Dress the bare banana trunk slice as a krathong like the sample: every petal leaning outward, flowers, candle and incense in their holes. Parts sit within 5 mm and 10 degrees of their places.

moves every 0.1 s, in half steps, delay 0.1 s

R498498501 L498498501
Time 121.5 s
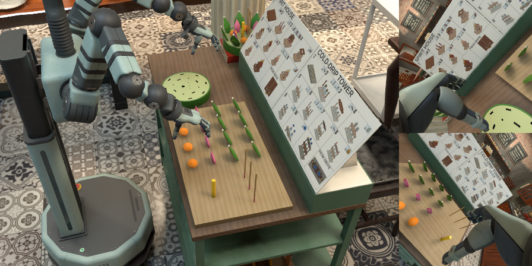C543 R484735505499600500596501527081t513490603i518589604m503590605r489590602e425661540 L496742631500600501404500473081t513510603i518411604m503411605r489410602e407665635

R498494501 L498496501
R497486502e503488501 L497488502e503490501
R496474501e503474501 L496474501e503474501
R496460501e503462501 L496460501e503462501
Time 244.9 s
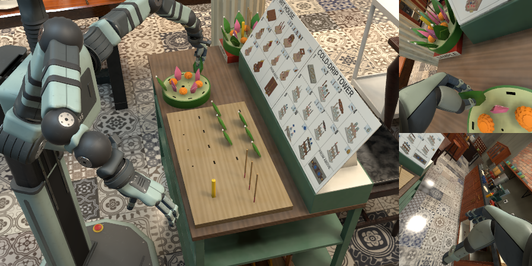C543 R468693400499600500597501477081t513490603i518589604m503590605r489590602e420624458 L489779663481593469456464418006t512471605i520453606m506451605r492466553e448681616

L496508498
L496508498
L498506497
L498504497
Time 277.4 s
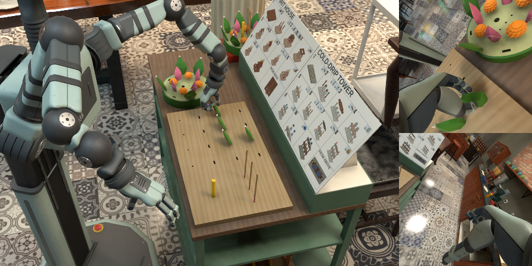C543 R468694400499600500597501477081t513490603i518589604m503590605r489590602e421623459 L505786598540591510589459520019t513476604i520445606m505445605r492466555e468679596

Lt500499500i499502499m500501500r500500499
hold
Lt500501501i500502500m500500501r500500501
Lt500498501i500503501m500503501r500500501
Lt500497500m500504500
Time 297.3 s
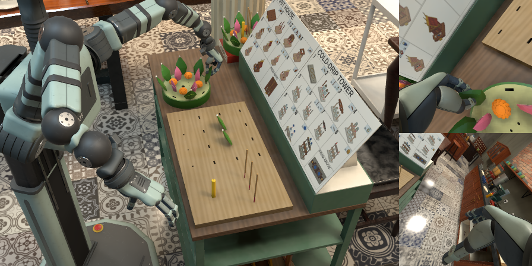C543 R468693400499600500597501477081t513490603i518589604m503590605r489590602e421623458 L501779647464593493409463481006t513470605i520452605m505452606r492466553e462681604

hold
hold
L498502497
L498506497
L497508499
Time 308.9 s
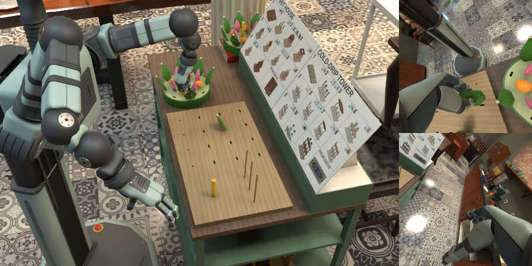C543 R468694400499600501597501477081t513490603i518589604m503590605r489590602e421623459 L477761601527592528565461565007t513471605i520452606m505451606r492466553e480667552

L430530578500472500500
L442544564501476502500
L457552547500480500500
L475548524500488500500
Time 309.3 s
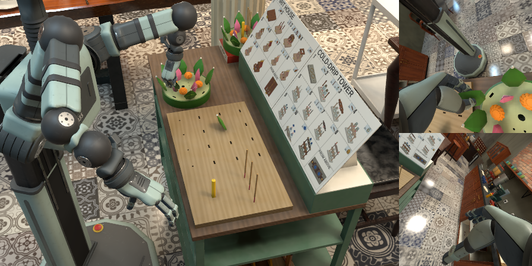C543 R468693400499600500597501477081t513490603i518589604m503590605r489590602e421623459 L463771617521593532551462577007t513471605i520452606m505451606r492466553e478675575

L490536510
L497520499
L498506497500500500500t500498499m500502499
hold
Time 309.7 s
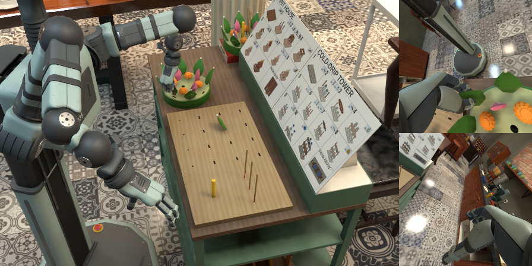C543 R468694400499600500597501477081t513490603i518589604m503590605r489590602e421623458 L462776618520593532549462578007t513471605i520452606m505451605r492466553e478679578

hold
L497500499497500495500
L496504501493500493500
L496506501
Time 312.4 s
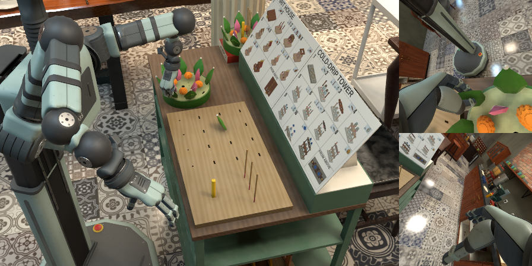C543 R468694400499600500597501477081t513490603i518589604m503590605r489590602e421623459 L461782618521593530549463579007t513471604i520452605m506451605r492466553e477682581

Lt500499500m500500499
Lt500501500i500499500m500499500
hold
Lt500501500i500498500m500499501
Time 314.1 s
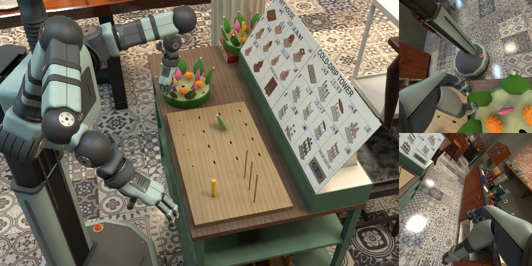C543 R468693400499600500597501477081t513490603i518589604m503590605r489590602e421623459 L461772613523593529552463577024t512479604i520442606m506443605r492466555e479677573

L560484436504532499500
L577500432503538498500
L579502431502540499500
L575502433502540499500
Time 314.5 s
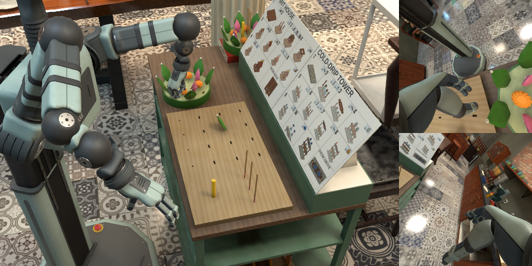C543 R468694400499600500597501477081t513490603i518589604m503590605r489590602e421623459 L474771601529592525568461563024t512479604i520442606m506443605r492466555e481675559

L575502433502540499500
L575504433502540496500
L575506433502538496500
L572506438502536499500
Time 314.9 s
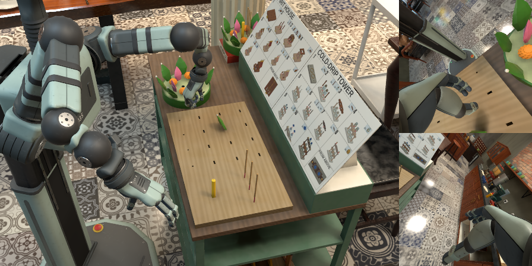C543 R468694400499600500597501477081t513490603i518589604m503590605r489590602e421623459 L493772585537591516583459537024t512479604i520442606m506443605r492466555e481675541

L565506446502532499500
L549508461501524497500
L533510477501514497500
L516506491499506498500
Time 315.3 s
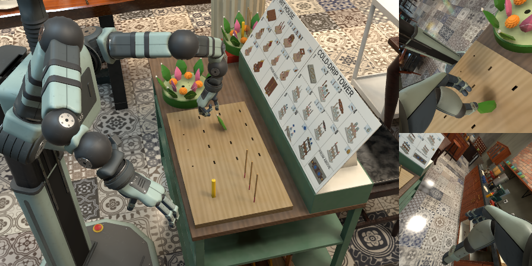C543 R468694400499600500597501477081t513490603i518589604m503590605r489590602e421623459 L504773576540591510588458522024t512479604i520442606m506443605r492466555e480676537

L503502498500502500500
hold
L497498499
L498500501
L504512502
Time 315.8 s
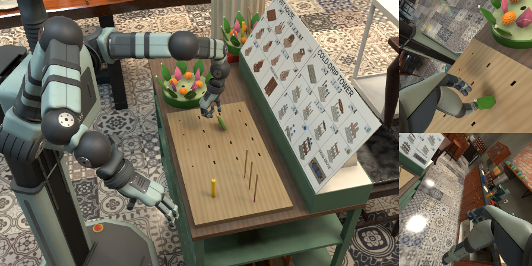C543 R468694400499600500597501477081t513490603i518589604m503590605r489590602e421623459 L505774576540591510589458520024t512479604i520442606m506443605r492466555e480677537

L509528503499502498500
L518542505
L521548505t500498500i500503500m500502500
L518544505t500496499i500503499
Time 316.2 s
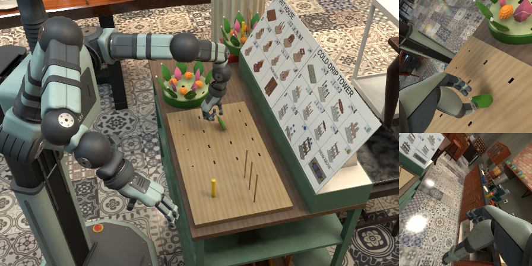C543 R468694400499600501597501477081t513490603i518589604m503590605r489590602e421623459 L508781576541591509589458520024t512479604i520442606m506443605r492466555e482683541

L512532504r500500499
L506516501t500499500i500501500r500500501
Lt500499500i500501500r500500499
L497498499r500500499
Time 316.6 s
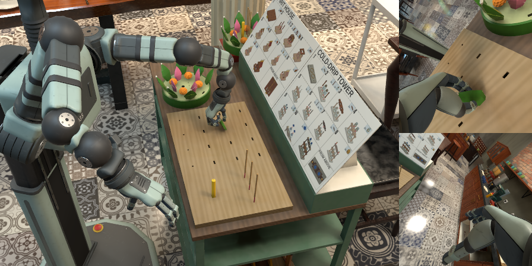C543 R468694400499600500597501477081t513490603i518589604m503590605r489590602e421623459 L511787577541591509589458520018t512476604i520445605m506445605r492466555e482687544

Lt500501500i500501500m500501500r500500501
Lt500497500i500504500m500505500r500500501
hold
Li500504500m500505500
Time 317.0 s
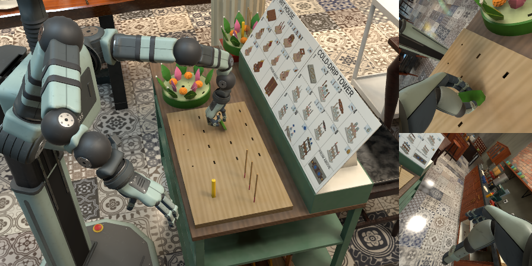C543 R468694400499600500597501477081t513490603i518589604m503590605r489590602e421623459 L511787577541591509589458520015t513475604i520448605m506447605r492466556e482687544

Lt500497500i500504500m500505500
Lt500497500i500504500m500505500
Li500505500m500505500
Lt500502500i500505500m500500499
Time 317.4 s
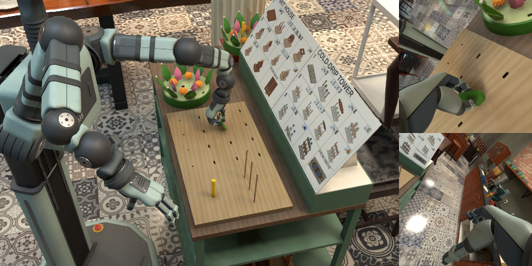C543 R468694400499600500597501477081t513490603i518589604m503590605r489590602e421623459 L511787577541591509589458520008t513472604i520451605m506452606r492466556e482687544

Lt500498500i500501500m499502499
Lt500496499r500500498
L497496499m500503499
L497484499t500495499i499501499r500500498
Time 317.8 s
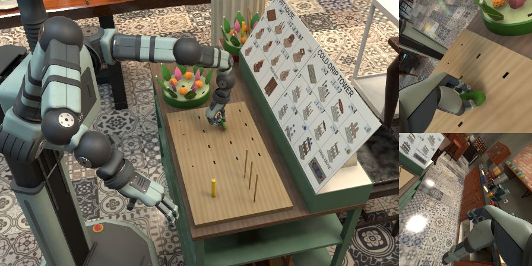C543 R468694400499600500597501477081t513490603i518589604m503590605r489590602e421623459 L511787577541591509589458520007t513473605i520453606m505453605r492466555e482687544

L497470499500498500500r500500498
L497460502500496500500t500496499
L496458508500490500500
L493470515500480500500
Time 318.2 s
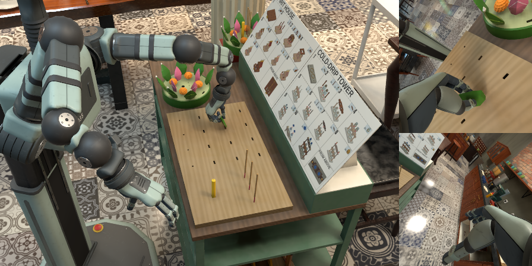C543 R468694400499600500597501477081t513490603i518589604m503590605r489590602e421623459 L511781577541591510588458522007t513472605i520453605m506453605r492466553e482682543

L492484523500468500500
L491494526498462501500
L493494525498460501500
L493494525501462502500
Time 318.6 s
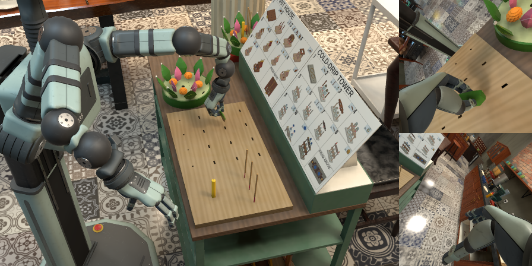C543 R468694400499600500597501477081t513490603i518589604m503590605r489590602e421623459 L509778582537591518581459542006t513472604i520453605m506453605r492466552e482679549

L491494526501462502500
L491494526500462500500
L491494526500462500500
L491496526500462500500
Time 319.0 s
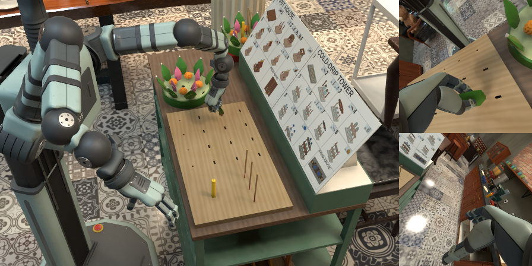C543 R468694400499600500597501477081t513490603i518589604m503590605r489590602e421623459 L508777588530591528566459562006t513472604i520453605m506453605r492466552e482677556

L493496525500462500500
L493496525498462501500
L493496525498462501500
L492496527499462498500
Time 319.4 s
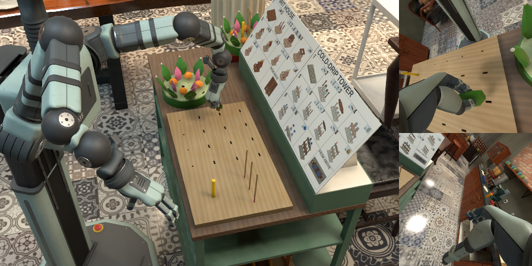C543 R468694400499600500597501477081t513490603i518589604m503590605r489590602e421623459 L507776593522591534550459577006t513472604i520453605m506454605r492466552e481676562

L492494527499462498500
L491494526500462500500
L493496525500462500500
L494496526500462500500
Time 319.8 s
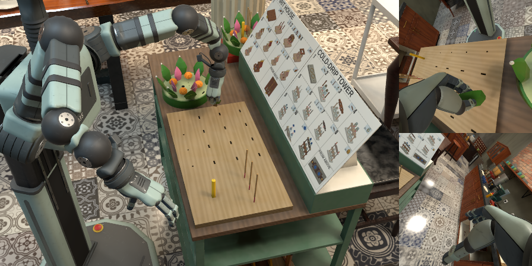C543 R468693400499600500597501477081t513490603i518589604m503590605r489590602e421623459 L505776600510592539523460589006t513472604i520453605m506454605r492466552e479674571

L494496526500462500500
L491496526500462500500
L491494526500462500500
L491494526500462500500
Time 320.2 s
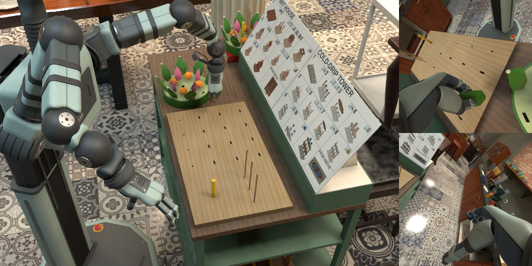C543 R468693400499600500597501477081t513490603i518589604m503590605r489590602e421623459 L503775605501592540501460592006t513472604i520453605m506454605r492466552e477673576

L492496527500462500500
L494496526499462498500
L494496526499462498500
L492496527500462500500
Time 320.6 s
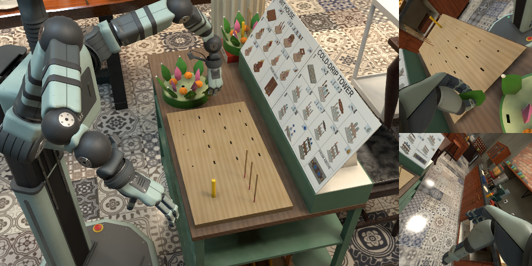C543 R468693400499600500597501477081t513490603i518589604m503590605r489590602e421623459 L502775611490592538475461589006t513472604i520453605m506454605r492466552e475671583

L491496528500462500500
L492496527500462500500
L492496527500462500500
L492496527499462498500
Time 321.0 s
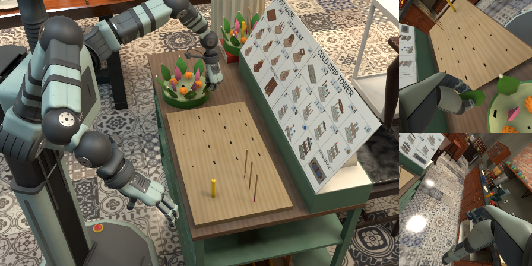C543 R468693400499600500597501477081t513490603i518589604m503590605r489590602e421623459 L500775617478592532449461577006t513472604i520453605m506454605r492466552e471670590

L492496527501462497500
L492498527502462499500
L492500527500464500500
L493504522500470500500
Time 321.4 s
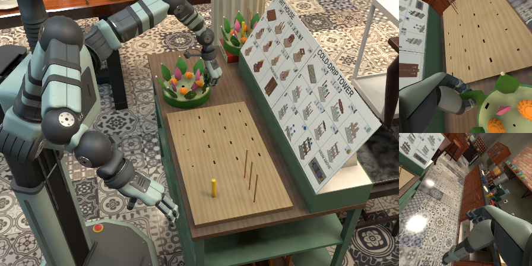C543 R468693400499600500597501477081t513490603i518589604m503590605r489590602e421623459 L499774623471592525429462559006t513472604i520453605m506454605r492466552e468670594

L493508517500476500500
L495506511
hold
hold
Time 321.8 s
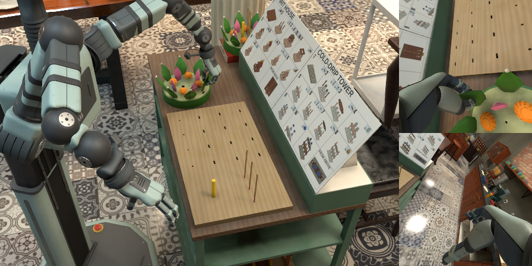C543 R468693400499600500597501477081t513490603i518589604m503590605r489590602e421623459 L498776627468593520422462549006t513472604i520453605m506454605r492466552e467671596

hold
L499502496504504502500
L501506494505510504500
L501508494
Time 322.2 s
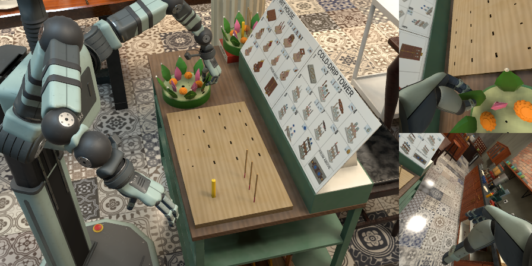C543 R468693400499600500597501477081t513490603i518589604m503590605r489590602e421623458 L498777626467592523424460551006t513472604i520453605m506454605r492466552e468672595

L499506498
L497504499
L497504499
L496504498
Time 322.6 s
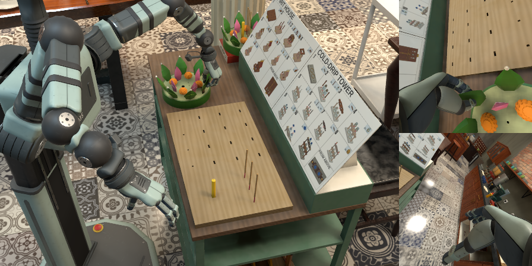C543 R468693400499600500597501477081t513490603i518589604m503590605r489590602e421623459 L498778626467591524425460552006t513472604i520453605m506454605r492466552e468673595

L497502499
hold
hold
L498498497
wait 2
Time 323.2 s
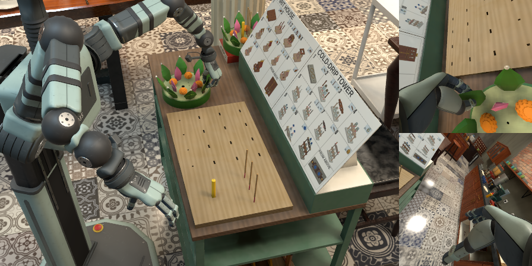C543 R468693400499600500597501477081t513490603i518589604m503590605r489590602e421623459 L498779626467591524425460552006t513472604i520453605m506454605r492466552e468674595

L497502499
L497506499
L497508499
L499508498
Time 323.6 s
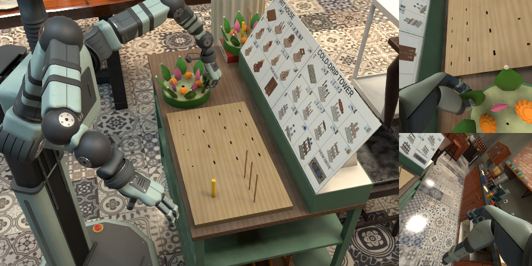C543 R468693400499600500597501477081t513490603i518589604m503590605r489590602e421623459 L498780626467591524425459552006t513472604i520453605m506454605r492466552e468675595

L499508498
L497506499
L497504499
Lt500498500i500501500
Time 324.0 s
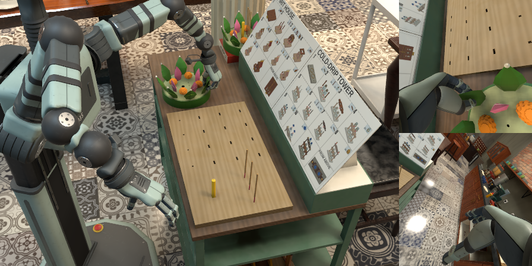C543 R468693400499600500597501477081t513490603i518589604m503590605r489590602e421623459 L498782626467591524425459552006t513472604i520453605m506454605r492466552e468677596

L498500497t500499500i500501500m500501500
Lt500501500i500499500m500499500
hold
Lt500501500i500498500m500498500
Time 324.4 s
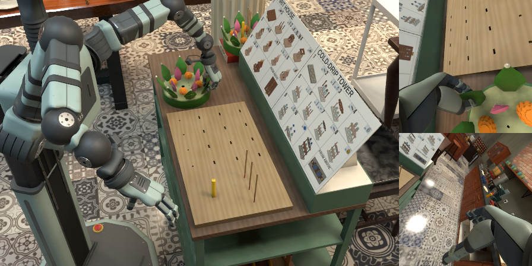C543 R468694400499600500597501477081t513490603i518589604m503590605r489590602e421623459 L498782626467591524425459552008t513473605i520452605m506453605r492466552e468677596

Lt500501500i500498500
Lt500503500i500496500m500497500
Lt500506500i500492500m500492500r500500501
Lt500506500i500492500m500491500r500500502
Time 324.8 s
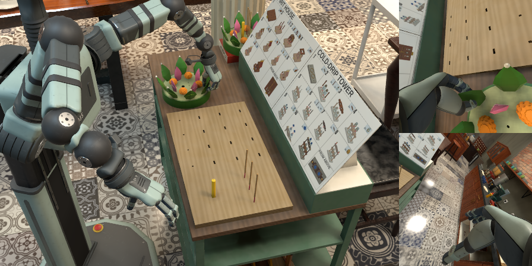C543 R468693400499600500597501477081t513490603i518589604m503590605r489590602e421623459 L498783626467591524425459552014t512476605i520448605m506449605r492466553e468677596

Lt500503500
Lr500500502
hold
L499494498
L504480495
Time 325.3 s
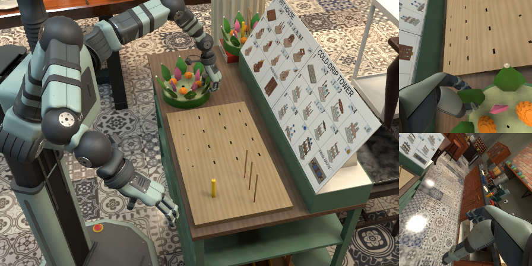C543 R468693400499600500597501477081t513490603i518589604m503590605r489590602e421623459 L498783626467591524425459552024t512479605i520443605m506443605r492466555e468677596

L511462488t500501500i500499500m500499500
L516444474500502500500
L518438459499506498500
L512454429497516495500
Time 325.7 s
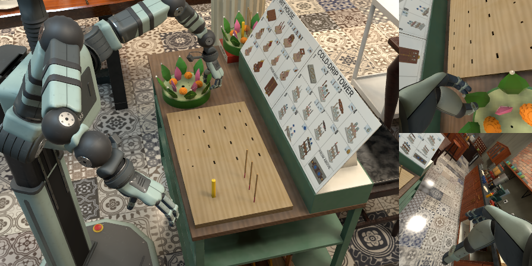C543 R468693400499600500597501477081t513490603i518589604m503590605r489590602e421623458 L501774623468592524425460553025t512479605i520442605m506442605r492466555e469668591

L503476403495524493500
L497490390493528493500
L496494389493530493500
L496496389493530493500
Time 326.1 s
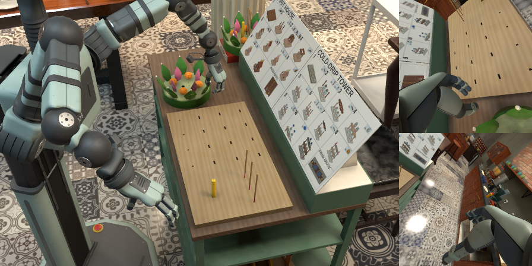C543 R468694400499600500597501477081t513490603i518589604m503590605r489590602e421623459 L503770603476594525434465566026t512480605i520442605m506442605r492466555e473661579

L496496389491528494500
L495496391491528494500
L495496391491528494500
L496496389492530496500
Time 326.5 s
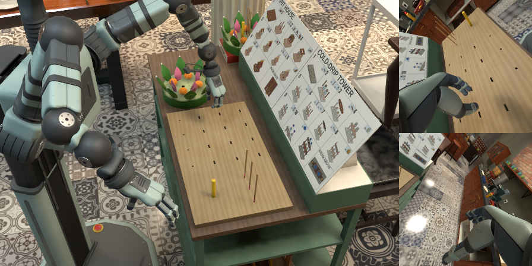C543 R468693400499600500597501477081t513490603i518589604m503590605r489590602e421623459 L503769580486596524448472581026t512480605i520442605m506442605r492466555e475657568

L496496389491530497500
L497496390491528497500
L496496393489528495500
L495496391491528497500
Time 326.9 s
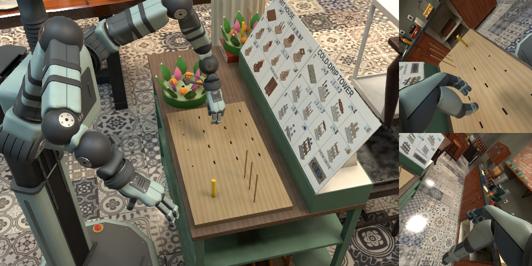C543 R468694400499600500597501477081t513490603i518589604m503590605r489590602e421623459 L503769560493598521463478590026t512480605i520442605m506442605r492466555e476656559

L495496391489528498500
L498496392489530498500
L498496392489530498500
L498496392490528500500
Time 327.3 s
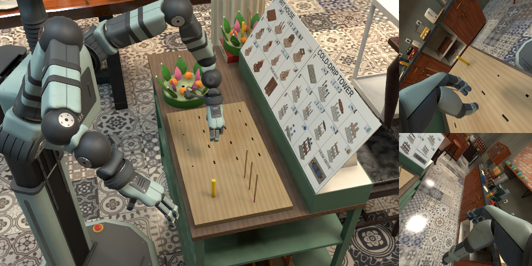C543 R468694400499600500597501477081t513490603i518589604m503590605r489590602e421623459 L503768534499599514486486598026t512480605i520442605m506442605r492466555e476657546

L496498393490528500500
L496498393490528500500
L498498395490528500500
L499500403490526500500
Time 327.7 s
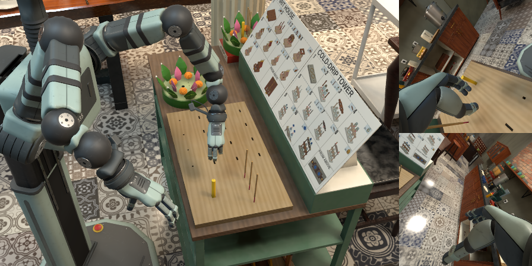C543 R468694400499600500597501477081t513490603i518589604m503590605r489590602e421623459 L503768513501600507504493600026t512480605i520442605m506442605r492466555e476660539

L498502416491522501500
L498506441494516502500
L498508462496510501500
L499504484
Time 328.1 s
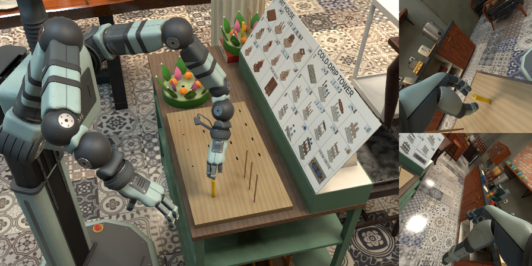C543 R468694400499600501597501477081t513490603i518589604m503590605r489590602e421623459 L503769494501600502521498598026t512480605i520442605m506442605r492466555e477666532

L498500497
hold
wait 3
L499500503
L499500506
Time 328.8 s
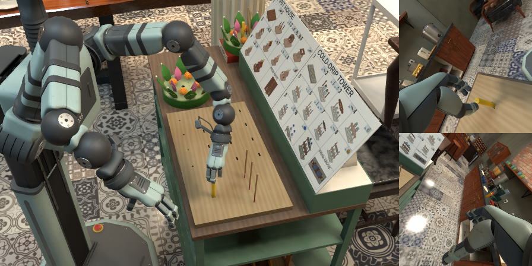C543 R468694400499600501597501477081t513490603i518589604m503590605r489590602e421623459 L503770493501600501522499598026t512480605i520442605m506442605r492466555e477667532

hold
hold
hold
L497510499500502500500
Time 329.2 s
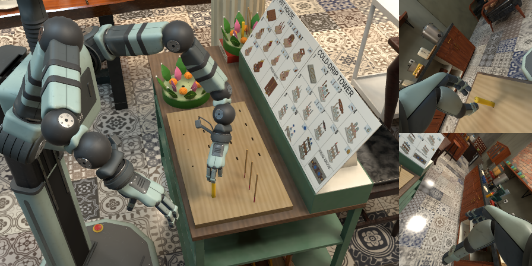C543 R468694400499600501597501477081t513490603i518589604m503590605r489590602e421623459 L503770494501600501522499598026t512480605i520442605m506442605r492466555e477667532

L497524499
L498536501
L498540501t500497500i500502500m499502500
L498536501i500501500m499501500
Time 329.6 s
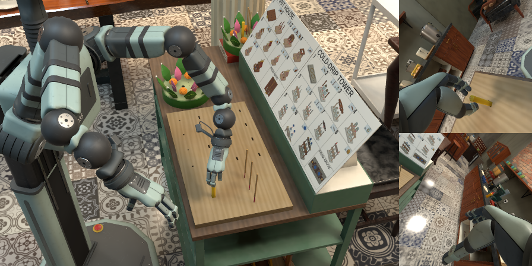C543 R468694400499600501597501477081t513490603i518589604m503590605r489590602e421623459 L503777493500600501523499597025t512479605i520442605m506442605r492466555e478673532

L498526501t500496500i500501500m500502500r500500499
L498512501t500499500m500501500r500500501
Lt500498500i500502500m500502500r500500499
Lt500501500m500501500r500500501
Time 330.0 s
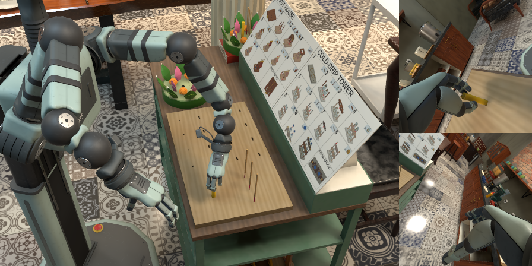C543 R468694400499600501597501477081t513490603i518589604m503590605r489590602e421623459 L503780493500600501523499597020t513476605i520443605m505444605r492466555e479676532

Lt500497500i500503500m500503500
Lt500495500i500505500m500505500
Li500505500m500505500
Lt500495500i500505500m500505500
Lt500495500i500505500m500505500
